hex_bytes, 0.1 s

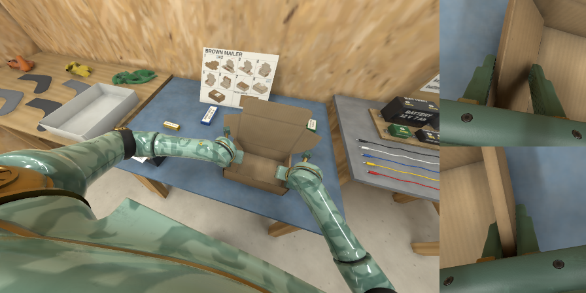R 278 574 274, 16 87 46, 94 0 -33, 9. L 56 541 348, 24 85 47, 94 -9 -33, 39. Base. Camera 599, 0 80 60, 100 0 0

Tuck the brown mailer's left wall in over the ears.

800800800800800800FFF7F27FE82081A7F2810AB2800800800
